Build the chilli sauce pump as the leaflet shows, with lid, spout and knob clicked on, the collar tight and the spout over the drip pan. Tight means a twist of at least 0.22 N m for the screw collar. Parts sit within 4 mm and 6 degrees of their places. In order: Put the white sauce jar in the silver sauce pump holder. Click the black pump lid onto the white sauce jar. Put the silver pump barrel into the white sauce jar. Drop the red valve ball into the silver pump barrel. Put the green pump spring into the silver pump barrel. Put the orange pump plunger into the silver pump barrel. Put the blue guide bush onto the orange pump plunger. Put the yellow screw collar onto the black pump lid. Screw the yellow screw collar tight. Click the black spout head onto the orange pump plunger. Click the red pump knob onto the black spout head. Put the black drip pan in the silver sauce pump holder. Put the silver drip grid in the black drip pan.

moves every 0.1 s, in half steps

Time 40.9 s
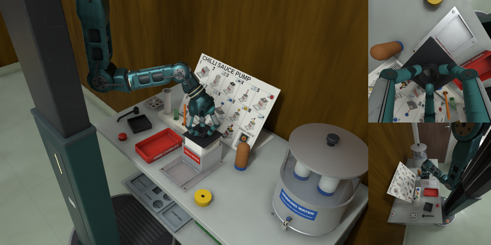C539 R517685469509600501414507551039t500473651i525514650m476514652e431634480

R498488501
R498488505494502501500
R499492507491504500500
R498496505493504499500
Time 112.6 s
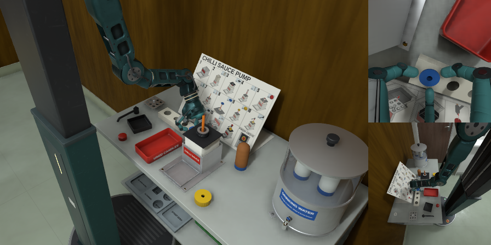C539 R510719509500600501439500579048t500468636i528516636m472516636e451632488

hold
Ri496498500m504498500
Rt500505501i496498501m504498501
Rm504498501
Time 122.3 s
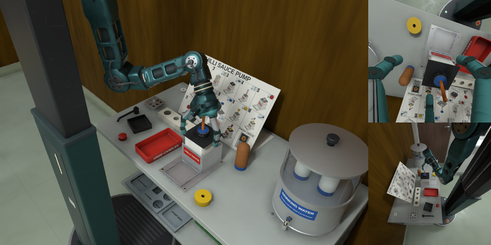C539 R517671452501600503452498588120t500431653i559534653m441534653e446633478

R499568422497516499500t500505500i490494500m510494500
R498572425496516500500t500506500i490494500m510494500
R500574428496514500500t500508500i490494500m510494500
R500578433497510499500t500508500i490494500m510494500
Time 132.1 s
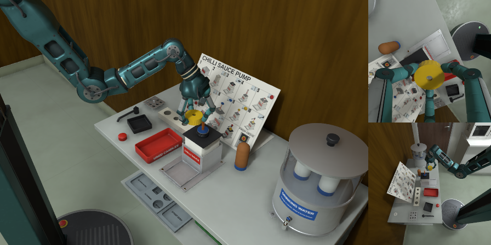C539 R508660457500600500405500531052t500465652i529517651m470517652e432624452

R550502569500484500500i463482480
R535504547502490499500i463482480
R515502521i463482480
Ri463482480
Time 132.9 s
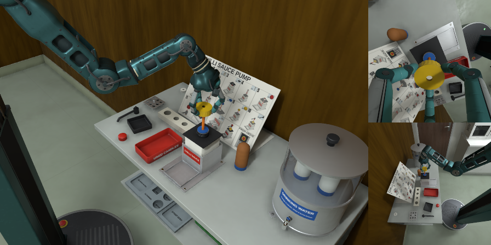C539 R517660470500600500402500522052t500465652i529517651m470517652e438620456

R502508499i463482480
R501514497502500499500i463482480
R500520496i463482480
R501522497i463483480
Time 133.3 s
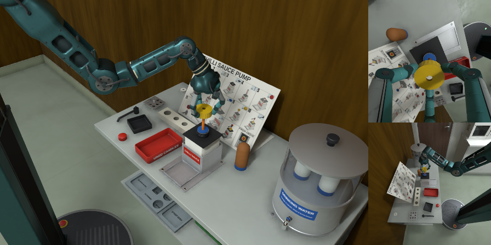C539 R517662469500600501402500522052t500465652i529517651m470517652e438620456

R500520500499500498500i463483480
R500514500i463483480
R500508500i463483480
Ri463483480
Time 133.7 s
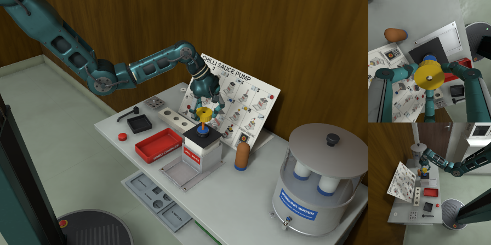C539 R517666469501600500402501522052t500465652i529517651m470517652e437621456

Ri463483480
Ri463483480
R500502500i463483480m538479477
R500516500i463483480
R499534498i463483480
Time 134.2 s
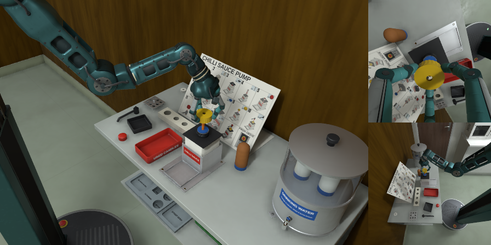C539 R517667469501600501402501522052t500465652i529517651m470517651e437621456

R501550497i463483480
R501558497i463483480
R501552497i463483480
R501544497i463483480
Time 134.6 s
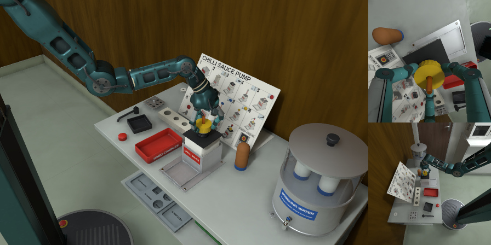C539 R517679469501600500402501522052t500465652i529517651m470517651e436622455

R502530499i463483480
R500518500502508499500i463483480
R498510501500544500500i463483480
R498510501501584502500i463483480
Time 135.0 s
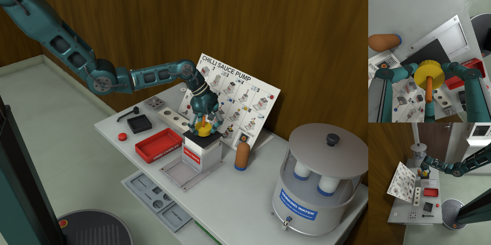C539 R517682468501600501409501540052t500465652i529517651m470517651e437621456

R499510503501610502500i463483480m537479478
R503508501498616501500i463483480
R500506500498610501500t500529487i463484481
R499504498498602501500i463484481m539478477
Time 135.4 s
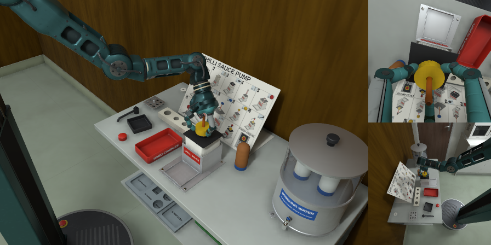C539 R517682469502600500455500589052t500466651i529517651m469518652e448612463

R501504497500580500500i463484481
R500504496500544500500i463484481
Ri463484481m538478477
Ri463484481
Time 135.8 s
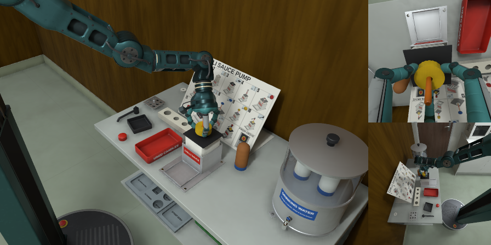C539 R517682469502600500490501599052t500466651i529517651m469518652e456603466

R500504496500502500500i463484481
Ri463484481
R501504497i463484481
Ri463484481
Rt500517494i478491492m523487490
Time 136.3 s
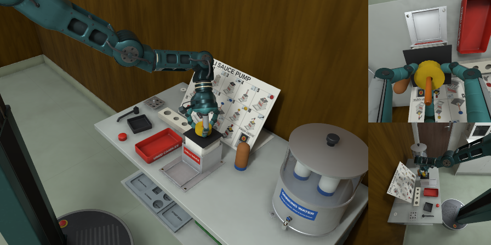C539 R517682469501600499490501600054t500465651i530517651m468518652e456602466

Rt500502500i498499500m503499500
Rt500499500i501500500m499500500
Rt500499500m499500500
Rt500498500i501500500m499500500
Rt500498500i501501500m499501500
Rt500494500i505503500m496502500
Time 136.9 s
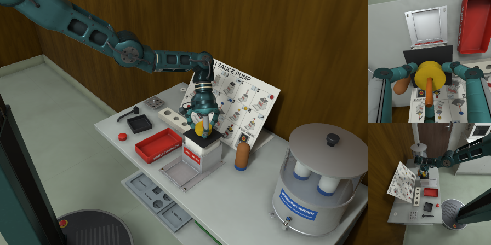C539 R517683469502600500491501600059t500463652i532518651m466520652e456603466

Ri506504501m495503500
Rt500496501m497502500
Rt500498501
R502498499509490504500
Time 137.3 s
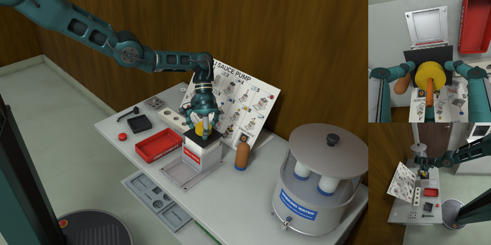C539 R517683469502600499491501600070t500457652i538522652m462522652e456603466

R503496496527468509500
R504494494542450512500
R503494492539436512500
R505494497522416509500
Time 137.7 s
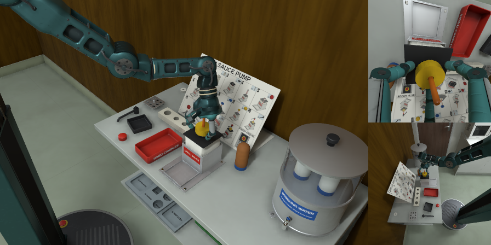C539 R518682469490597521461477589070t500457653i538522652m462522652e453608458

R503498501506398504500
R503500505500390500500
R501502506500390500500
R500500504500390500500
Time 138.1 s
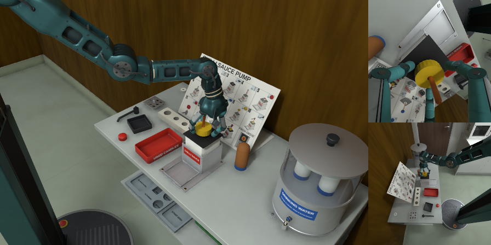C539 R518682469475596511412473538070t500457653i538522652m462522652e453609456

R500498500499406498500
R501500497499446498500
hold
hold
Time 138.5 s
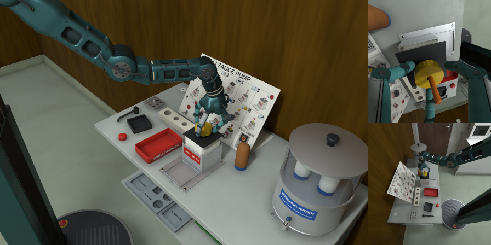C539 R518682469473596499404473497070t500457653i538522652m462522652e453609456

Rt500502500i499499500m501499500
R500500500500500500500t500505500i496498500m504498500
Rt500505500
Rt500505500i496498500m504498500
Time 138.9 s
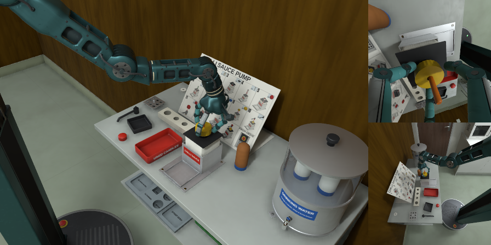C539 R518682469473596499404473497064t500461653i535520652m465520652e453609456

Rt500504500i496498500m504498500
Rt500501500i496498500m504498500
Rt500505499i495497499m505497499
Rt500512496i488493496m513493496
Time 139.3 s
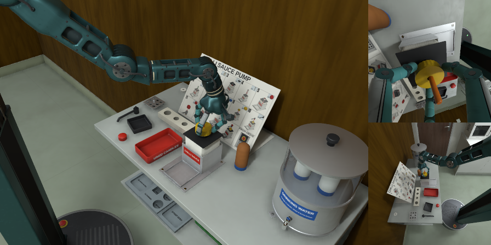C539 R518682469474596499404474498058t500463653i531518652m467519652e453609456

R499500498500504500500t500518494i481489493m520488493
R499502498500538500500m520488493
R498504496500582500500i482490493
R498504496500610500500
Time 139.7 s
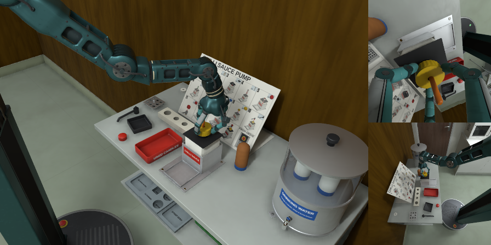C539 R518682469474596506407474524055t500465652i530517652m468518652e453609456

R496504497500618500500
R496504497500620500500
R496504497500620500500
R497502499501618502500
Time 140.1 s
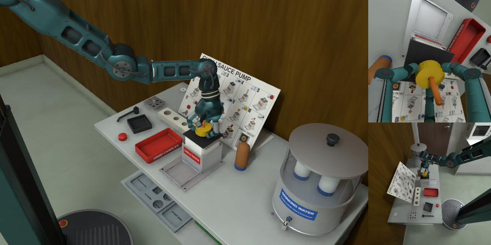C539 R517682468488596524456473586054t500465652i530517652m468518652e453608456

R497502499501620502500
R498504501501620502500
R498504501500618500500
R498502501500618500500
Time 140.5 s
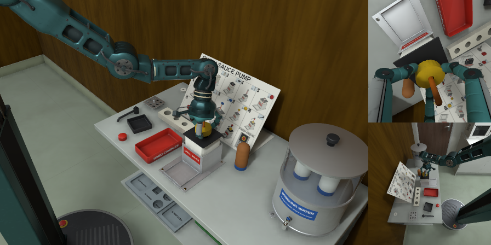C539 R517682469511596525534473590054t500465652i530518652m469518652e454607457

R498502501501620502500
R501504502501620502500
R501504502501618502500
R501502502503618501500
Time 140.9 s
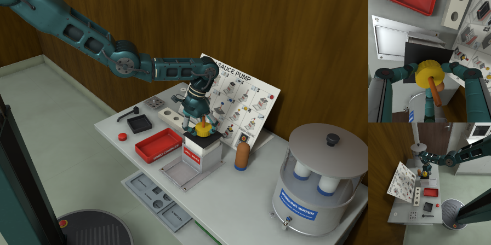C539 R517682469526596508590473533054t500465652i530518652m469518652e456606457

R501502502503618501500
R503504501503620501500
R503504501500620500500
R503502501502620499500
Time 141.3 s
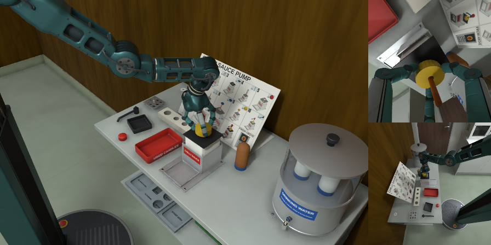C539 R517682470524596487585473455054t500465652i530518652m469518652e456606456

R504504498502620499500
R504504498502620499500
R506504499502620499500
R505504497502620499500
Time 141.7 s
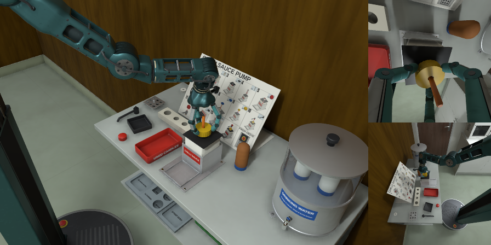C539 R517682470506596473522472406054t500465652i530517652m469518652e455607456

R503504496502620499500
R503504496500618500500
R503504496500620500500
R502504495500620500500
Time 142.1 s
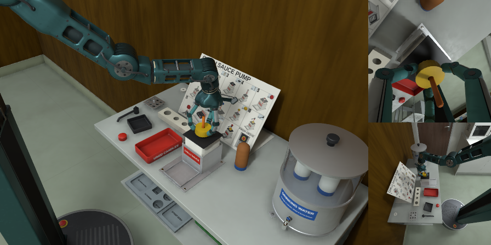C539 R518682469484596478444473422054t500465652i530517652m469518652e454608456

R500504496501614497500m520490492
R499504498499580498500
R500502500499536498500
R498502501
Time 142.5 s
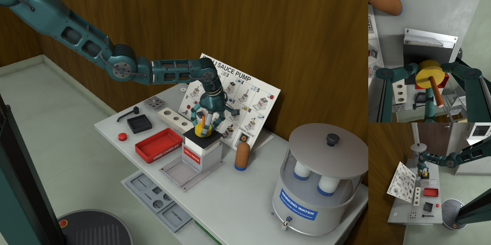C539 R518682469475596490411473464054t500465652i530518652m469518652e453609456

R498502501500500500500
Rt500513496i484491494m517491494
Rt500505499i493496498m507496498
Rt500499500i500500501m499500500
Rt500499500i501500500
Rt500499500i501501500m499501500
Rt500498500i502501500m498501500
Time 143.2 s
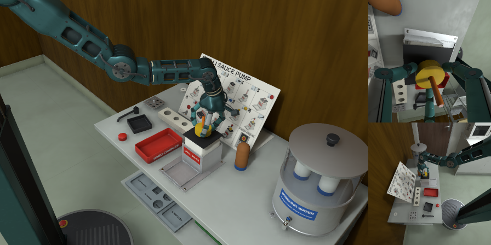C539 R518683469476596490410474465059t500463652i532519652m467519652e453609456

Rt500496500i504502500m496502500
Rt500494500i505503500
Ri504502500
hold
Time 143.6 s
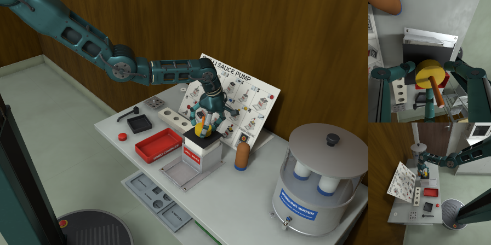C539 R518683469475596490410473465068t500457652i537521652m464521652e453609456

R502500499500498500500
R500498500500462500500
R496496502500416500500
R497496504500388500500m499501501
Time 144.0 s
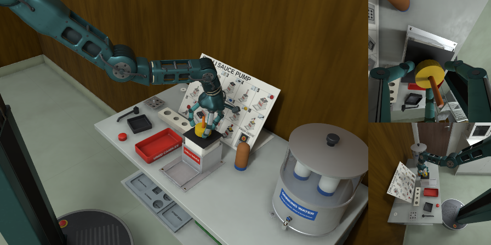C539 R517682469479596483423473441069t500456652i537522652m463521652e453609456

R497498504500382500500
R498498501500382500500
R497500499500382500500
R497500499500382500500
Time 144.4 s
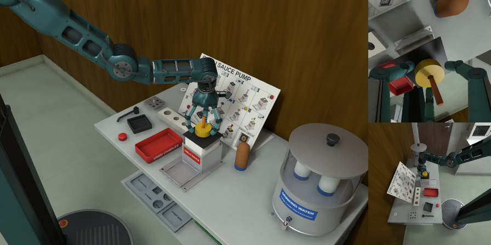C539 R517682469498596473493473404070t500456652i537522652m462522653e454608456

R497500499500382500500
R496500497500382500500
R496500497500382500500
R498500496500382500500
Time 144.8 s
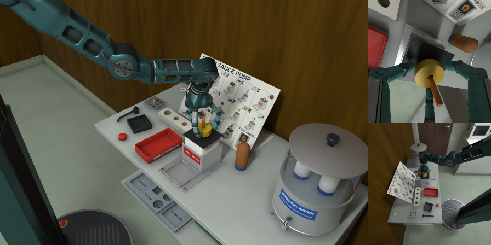C539 R517682469520596481567472431070t500456652i537522652m462522653e455607456

R500500496500380500500
R501500497498382501500
R501500497498382501500
R502498499498382501500
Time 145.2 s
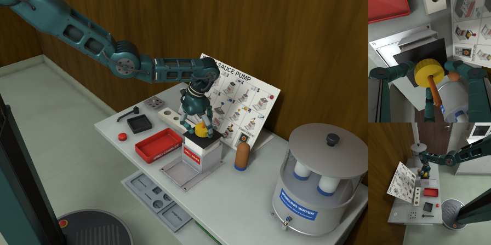C539 R517682469528596501596472505070t500456652i537522652m462522653e456606456

R501500497498382501500
R502500499500382500500
R502500499500382500500
R502500499500382500500
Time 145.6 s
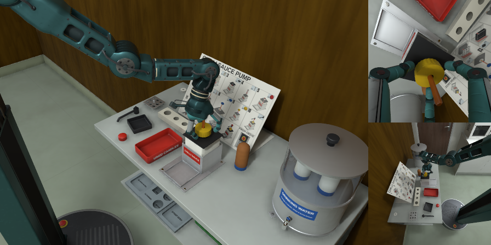C539 R517682469517596521560473575070t500456652i537522652m462522653e455606457

R503500501498382501500
R503500501498382501500
R504500503499382498500
R503500501499380498500
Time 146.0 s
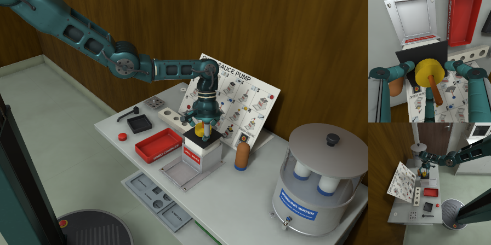C539 R518682469498596527493473596070t500456652i537522652m462522653e455607457

R503500501499380498500
R502500504500382500500
R500500504500382500500
R502500504500382500500
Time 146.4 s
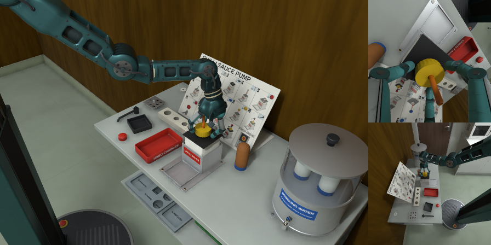C539 R518682469477596514418473550070t500456652i537522652m462522653e453608456

R501500502499384498500
R501500502499420498500
R500500500
hold
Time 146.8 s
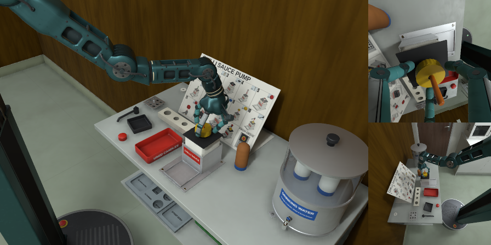C539 R518682469474596499404474497070t500456652i537522652m462522653e453609456

hold
R499500498500500500500
Rt500501501i499499501m502499500
Rt500504501i496498501m505497500
Rt500505500i496498500
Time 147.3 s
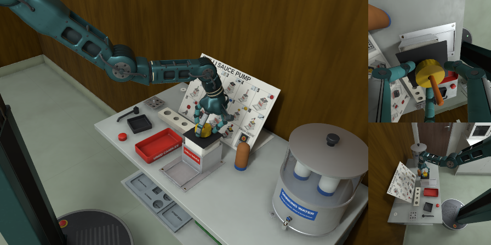C539 R518682469474597499404474497065t500459653i536521653m465520653e453609456

Rt500506500i495497500m505497500
Rt500502499i498499499m502499499
Rt500506499i492495498m508496498
Rt500512497i485491495m515491495
Rt500518495i478488492m522487492
R500500500500502500500
R499500498501538502500
